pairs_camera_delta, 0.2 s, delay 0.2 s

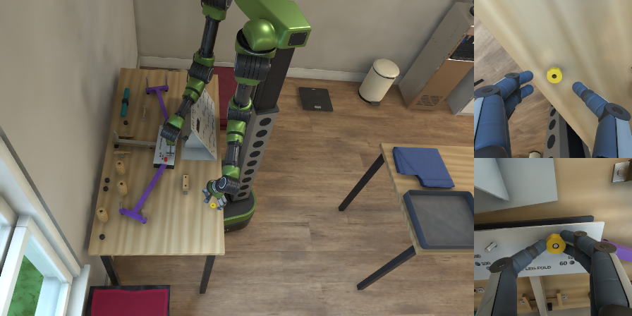R -344 -42 1924, -16 59 79, 2 80 -60, 19, tips 0 -16 143, 12 19 146, -12 20 146. L -112 214 1796, -10 60 80, -81 -52 28, 58, tips 0 38 145, 12 -37 147, -12 -37 147. Base. Camera 2446, 15 -57 -81

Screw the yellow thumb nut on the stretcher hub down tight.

R: position x=+2 y=+0 z=-2 rotation rx=-8.2 ry=+32.8 rz=+46.1 grip=-15 thumb thumb_x=+0 thumb_y=+28 thumb_z=-16 index index_x=+0 index_y=-25 index_z=-12 middle middle_x=+0 middle_y=-26 middle_z=-12 | L: grip=+1 thumb thumb_x=+0 thumb_y=+1 thumb_z=+0 index index_x=+0 index_y=+0 index_z=+0 middle middle_x=+0 middle_y=+0 middle_z=+0 | base forward=+0 left=+0 turn_left=+0.0
